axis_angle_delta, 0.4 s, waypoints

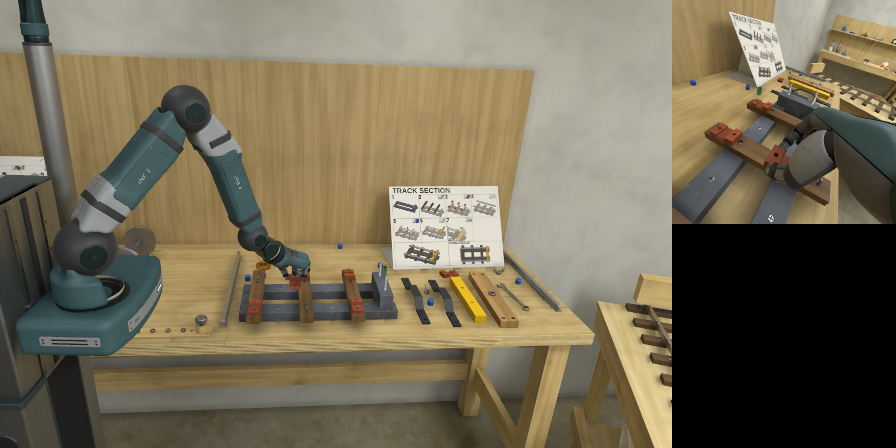R 451 363 120, -6 45 -89, 99 14 1, 13, tips 18 28 124, 16 68 125, 7 45 63. Base. Camera 524 -877 781, 3 93 -37, 100 -2 4

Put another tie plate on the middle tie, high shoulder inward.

position: 3.3 -4.3 -2.3; rotation: -0.13 -0.05 -0.99 5.3; gripper: 0.0; thumb: 0.3 3.5 -1.5; index: 0.5 -3.4 -1.6; middle: 0.0 0.0 0.0
base: 0.0 0.0 0.0
